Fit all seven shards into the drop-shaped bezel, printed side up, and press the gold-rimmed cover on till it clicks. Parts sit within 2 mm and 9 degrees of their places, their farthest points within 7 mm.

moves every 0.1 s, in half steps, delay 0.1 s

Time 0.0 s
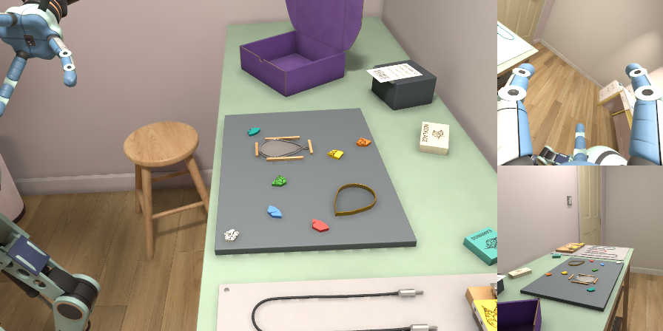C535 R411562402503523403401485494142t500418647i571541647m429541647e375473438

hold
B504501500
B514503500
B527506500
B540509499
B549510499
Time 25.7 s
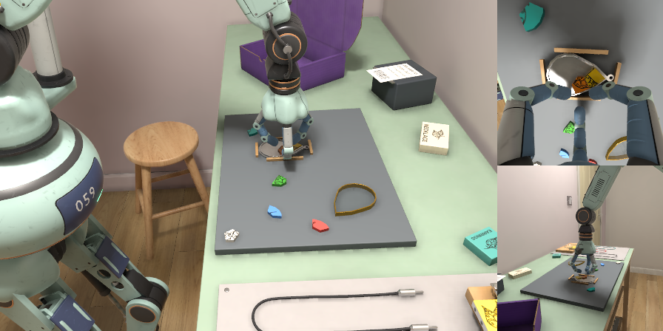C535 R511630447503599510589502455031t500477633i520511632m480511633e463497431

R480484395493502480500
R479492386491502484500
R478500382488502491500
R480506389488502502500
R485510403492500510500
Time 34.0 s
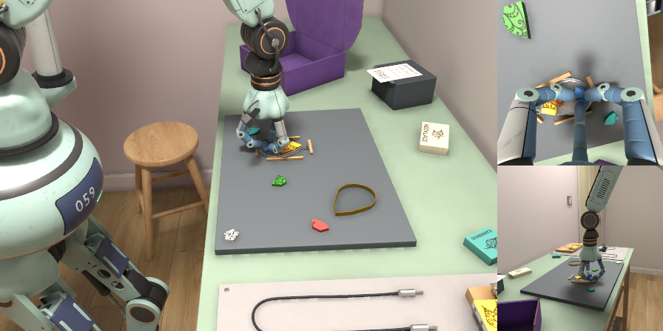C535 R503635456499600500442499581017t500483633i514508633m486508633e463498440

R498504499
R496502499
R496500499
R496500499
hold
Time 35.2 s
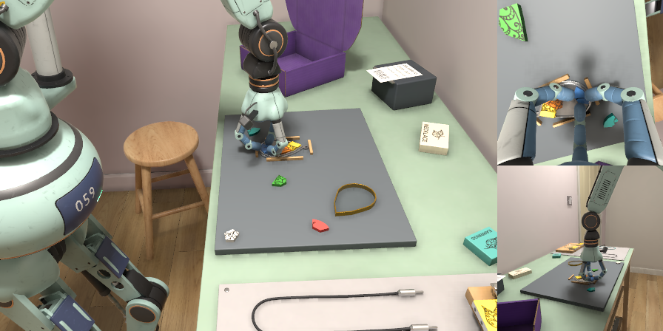C535 R502636456499600500442499581020t500481633i516509633m485508633e463498440

hold
hold
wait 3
R499496502t500497500i503502500m497502500
R500492500
R500482494500500496500t500497500i503502500
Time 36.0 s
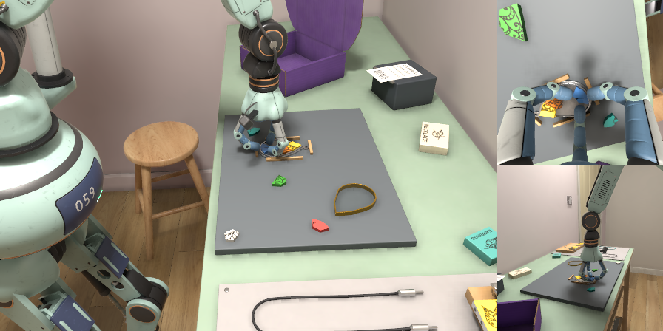C535 R502635456499600500442499581027t500478633i519510633m481511633e462498440

R503474486501502492500
R512472466503506486500
R517476442504510480500
R527484416503514477500
R535492397501518477500
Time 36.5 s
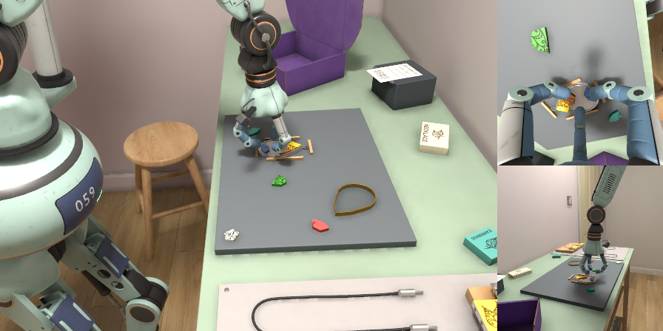C535 R505629446512599502447505584032t500476633i521512633m479512633e458491432

R538496388499518480500
R538498384500520485500
R540500384499520493500
R542500383497520501500
R538502395498518510500
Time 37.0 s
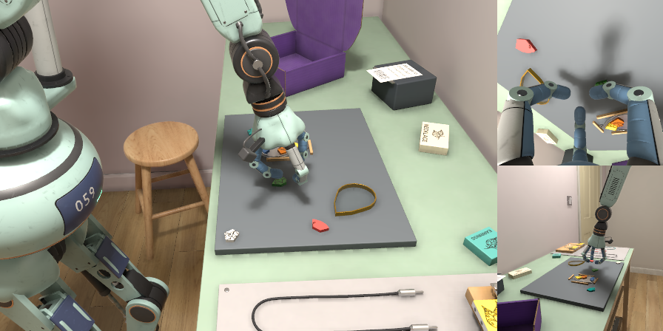C535 R516628416524597499464510593032t500476633i521512633m479512633e459493417

R533506406500516517500
R526510429503512520500
R520514450504508521500
R511514472503504519500
R505510487502502516500
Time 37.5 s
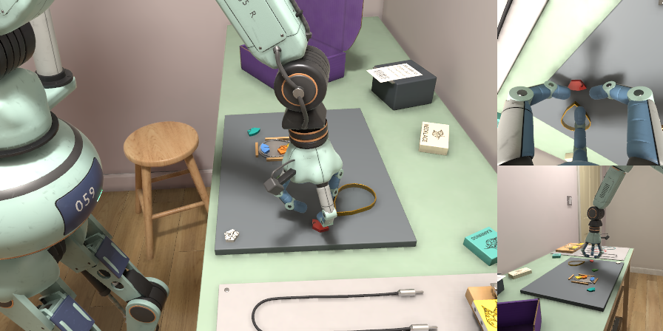C535 R523631396507600499474503596032t500476633i521512633m479512633e466502407

R501506496500502511500
hold
hold
R500500500502500501500
hold
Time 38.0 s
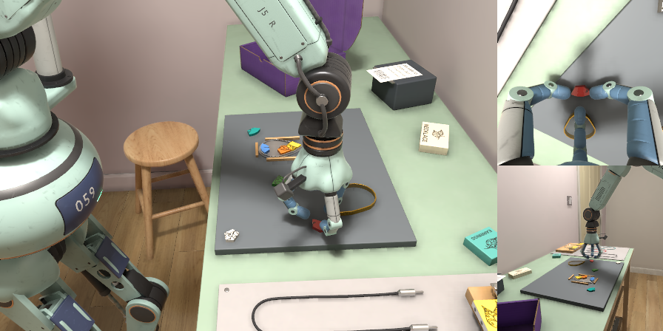C535 R523632395500600499474501597032t500476633i521512633m479512633e467505407

R500500500500500500500
hold
hold
R500506500500498500500
R500512500500494500500
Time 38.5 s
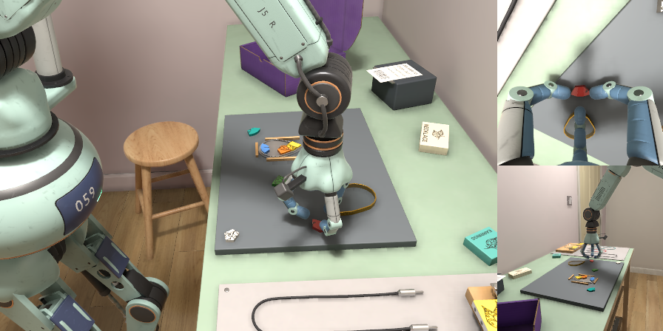C535 R523632395500600500474500597032t500476633i521512633m479512633e468505407

R500516500500494500500
R500518500500496500500
R500520500
R500516500
R500512500
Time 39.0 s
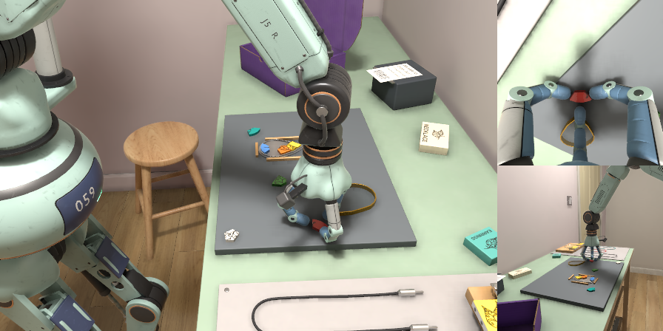C535 R523637395500600500471500596032t500476633i521512633m479512633e470508406

R500508500
hold
R500506500
hold
hold
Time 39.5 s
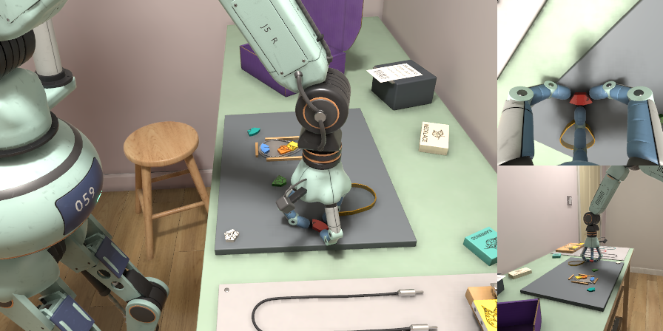C535 R523637395501600500471500596031t500476633i521512633m480512632e470508406

R500498500t500507500i495497500m503498501
R500494500
R500494500m504497500
Rt500504500i495497500m505497500
Rt500503500i495497500m505497500
Rt500503500i495497500m505497500
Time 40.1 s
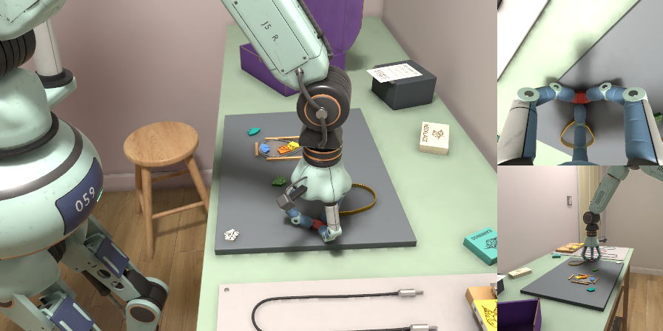C535 R523636395500600500471500596018t500484633i515508633m485509633e469508406

Rt500500499i498499499m502499499
Rt500502497i496498496m504498496
Rt500504497i493497495m506497495
Rt500504497i494497495
hold
hold
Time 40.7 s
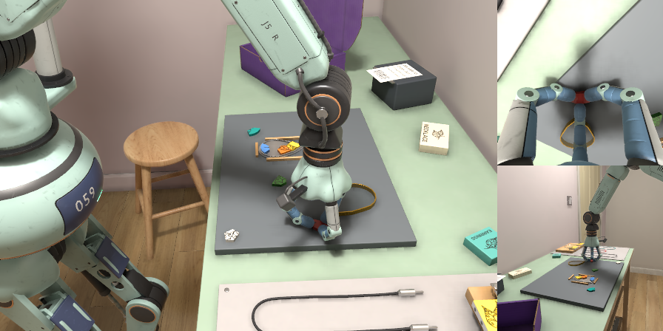C535 R523636395500600500471500596017t500483633i514508633m485508633e469508406

hold
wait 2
R500498500
R500494500
R500488500
R500484500
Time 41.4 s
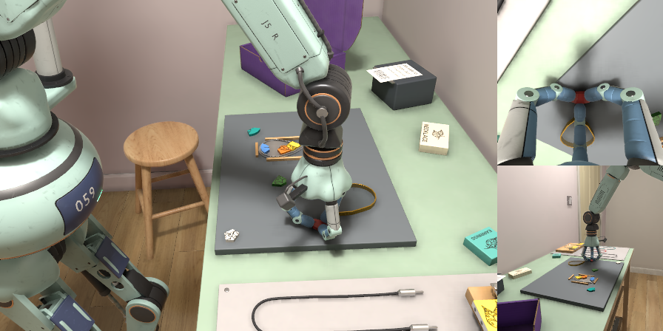C535 R523635395500600500471500596017t500483632i514508633m485508633e469507407

R499480504499506497500
R496478509500512496500
R493478519500524494500
R491484529499536491500
R488490540501552487500
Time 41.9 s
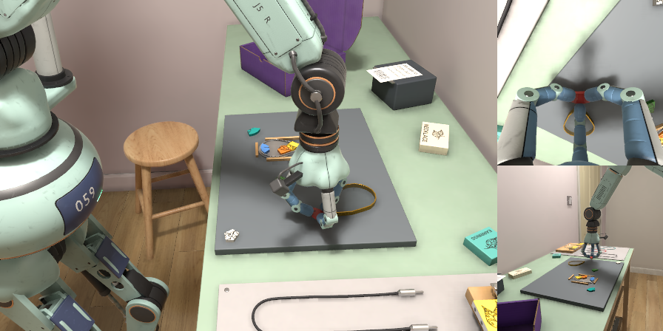C535 R522630398504600499485502599017t500483632i514508633m485508633e465501409

R484496550503564486500
R480498556509576484500
R479498563513584484500
R478498566517588485500
R477500568520588487500
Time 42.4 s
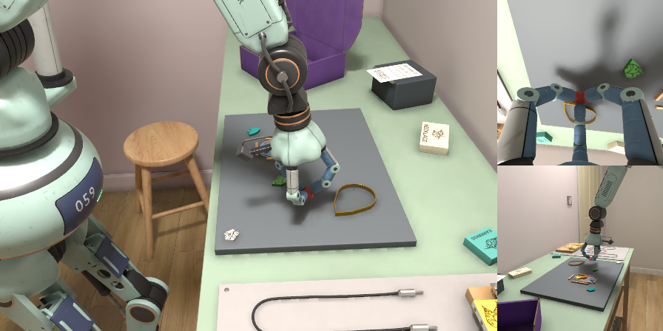C535 R518629413518598498550493586017t500483632i514508633m485508633e460494417

R479500569523590490500
R479500569524588494500
R478502571526590500500
R479502569527590502500
R480500567524588505500
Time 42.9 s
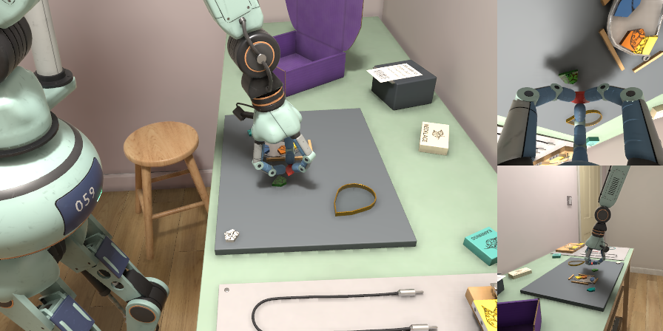C535 R512629431523597501596477517017t500483632i514508633m485508633e458491426

R481500564522582511500
R485500554516572513500
R488502547513562516500
R489504539509552516500
R492508531504542517500
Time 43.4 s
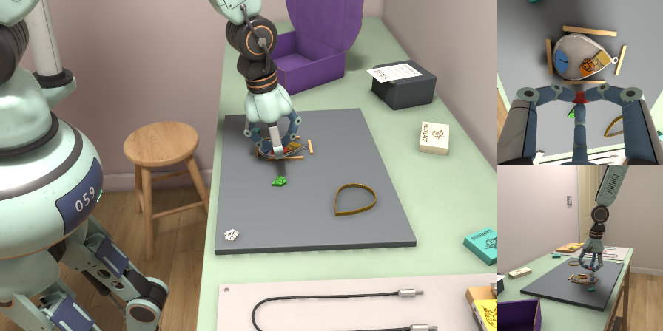C535 R507629447514599502585489449017t500483632i514508633m485508633e458492434

R493514523502530516500
R496518516500518515500
R499516508497510512500
R501512503499504508500
R500508500
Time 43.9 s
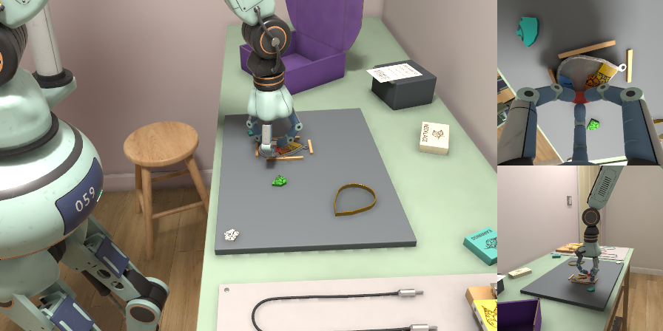C535 R506633451501600500573499432017t500483632i514508633m485508633e462497437

R500504500499500502500
Rt500504498i494496496m506496496
hold
hold
hold
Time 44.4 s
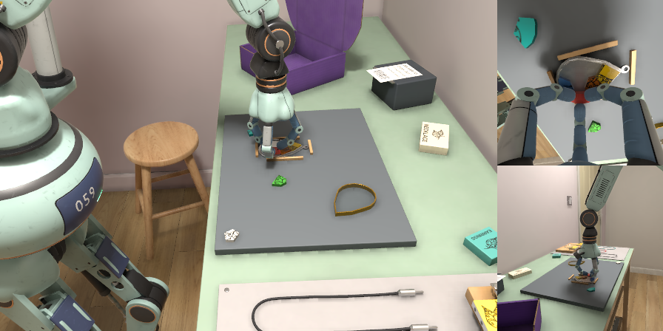C535 R506634451499600500573500432017t500483633i514508633m485508633e463498437

hold
R500502500
R499504497500502500500
R499504497
R500504500
R501504503
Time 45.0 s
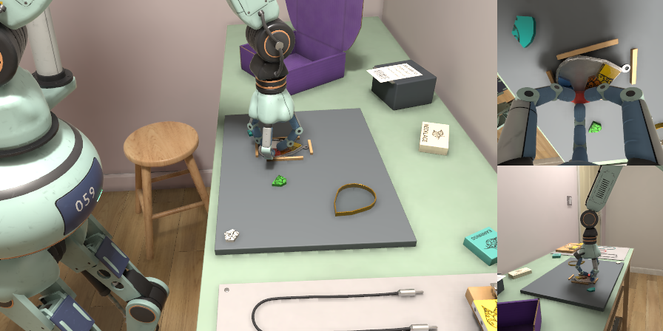C535 R506634451500600500573500431017t500483633i514507633m485508633e463498437

R500502504
R500500504
R500500504
R499502502507500499500
R498502499515500495500
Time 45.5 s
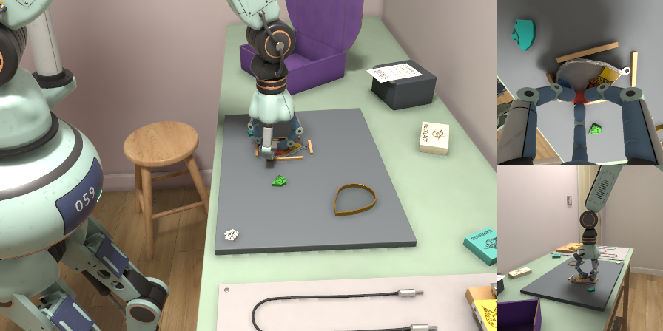C535 R506635452500600501573501431017t500483633i514507633m485508633e464498437

R500502496517500496500
R500502496514500497500
R500502496
R501500496
hold
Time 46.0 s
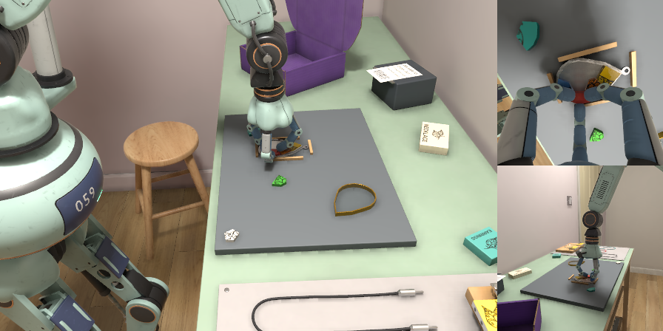C535 R506635452502599512573507432017t500483633i515507633m486508633e464498433

hold
hold
Rt500502498i497499498m502498498
Rt500501500i499500500m500501500
Rt500498500i502501500m498501500
Rt500496500i503502500m497502500
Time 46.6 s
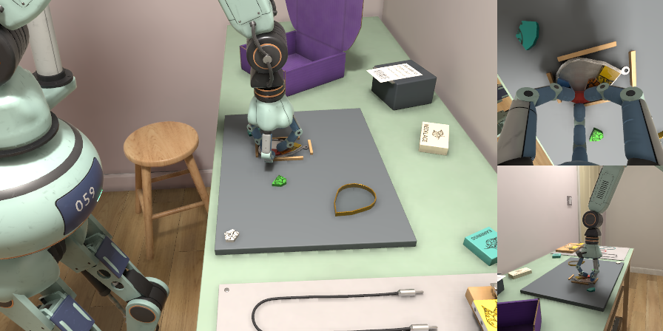C535 R506635452502599512573507432017t500482633i515507633m486507633e464498433

Rm497502500
Rt500498500
R500500500i501501500
hold
hold
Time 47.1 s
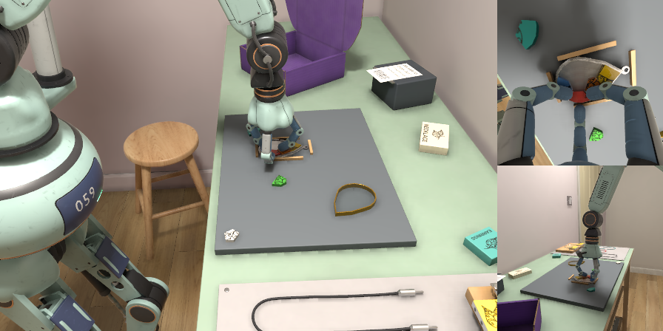C535 R506635452502599512573507432024t500479633i518509633m483510633e464498433

hold
hold
R500496500t500496500i504503500m496502500
R500492500t500497500i503503500
R498484495500504500500m497502500
R494476487500508500500
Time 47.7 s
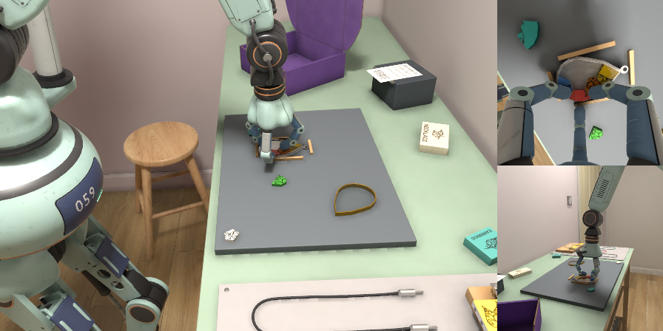C535 R506633451502599512572506431032t500476633i521512633m479511633e462496433

R487474467500518500500
R480478442498532499500
R472486420497546501500
R467492400497558503500
R462496390497564503500
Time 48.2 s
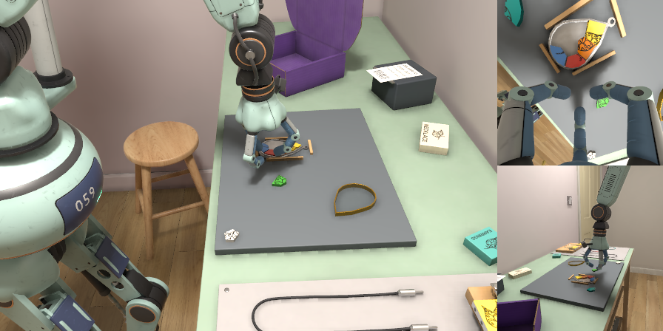C535 R500628434506599509544506410032t500476633i521512633m479512633e457490424

R459500387496564505500
R461500387494564504500
R463500393493562506500
R465502398495558507500
R470506408495552507500
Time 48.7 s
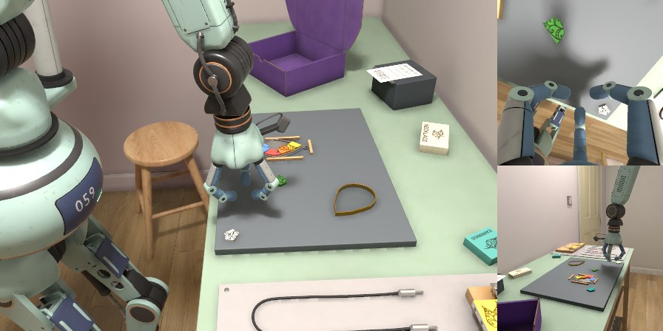C535 R489628404505600502486503401032t500476633i521512633m479512633e452487410

R476512430496540505500
R483514452498528506500
R491512473498516506500
R496510488499506504500
R500506496499502502500
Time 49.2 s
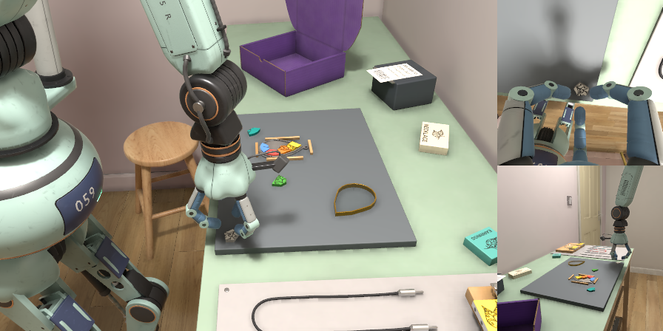C535 R485631392500600500463500407032t500476633i521512633m479512633e453489403

R501502498
R500502500
hold
hold
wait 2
R500504500
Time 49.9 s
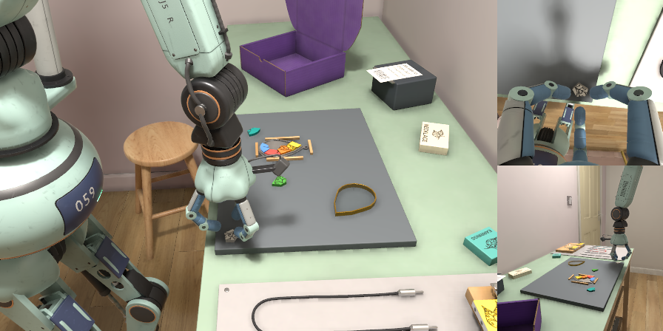C535 R485632392500600500462500407032t500476633i521512633m479512633e453490403

R500510500500498500500
R499518502
R499520502500498500500
R502518501
R500516500
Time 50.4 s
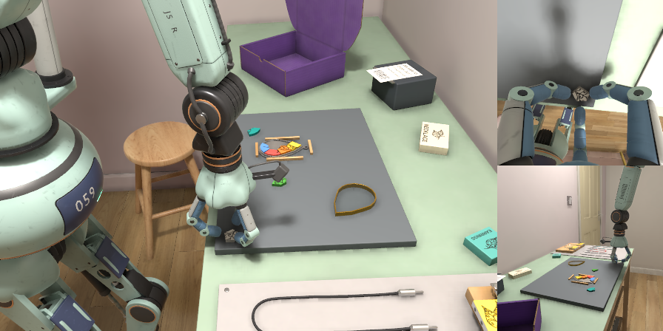C535 R485636392500600500464500407032t500476633i521512633m479512633e456493402

R500512500
R500508500
R500504500
hold
Rt500499500
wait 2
Rm500501500
Rt500505500i496498500m504498500
R500496500
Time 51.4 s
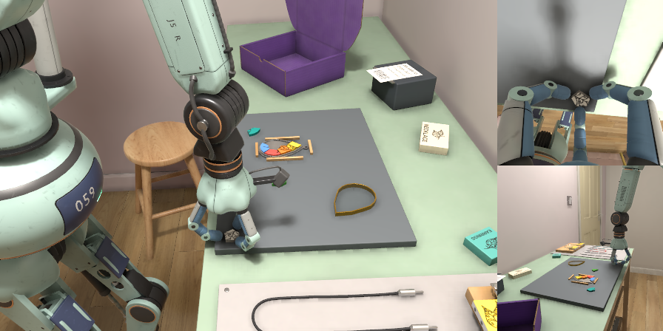C535 R485638392500600500464500407032t500476633i521512633m479512632e458494402

R500492500t500505500i496498500m504498500
Rt500504500i496497500m504498500
R500498500t500503500i496497500m504498500
Rt500503500i496497500m504497500
Rt500504500i495498500m504497500
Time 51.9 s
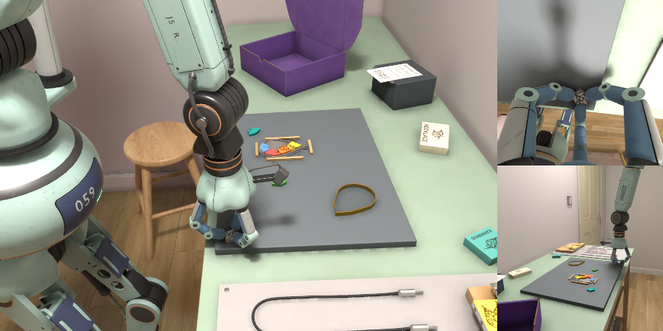C535 R485637392500600500464500407018t500483633i515508633m485509633e457493402

Rt500501499i497499498m502499498
Rt500503497i495498496m505497496
Ri494497494m506497495
Ri494497495
Ri494497496
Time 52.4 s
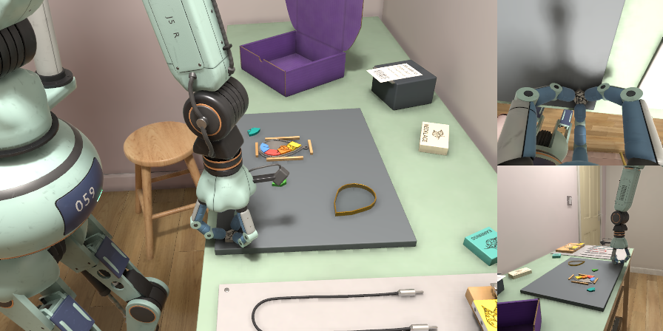C535 R485637392500600500464500407018t500483633i515508633m485509633e457493402

hold
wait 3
R500498500
R500494500
R500488500
R499482502500498500500
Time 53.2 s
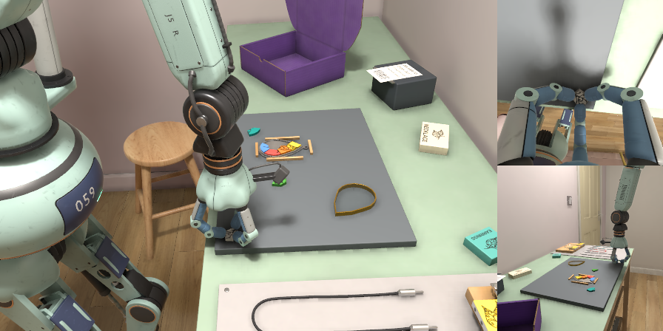C535 R485635392500600500464500407018t500483633i515508633m485509633e456492403

R501478507500492500500
R506478513500486500500
R509480527500472500500
R514482540502458501500
R519488555502442501500
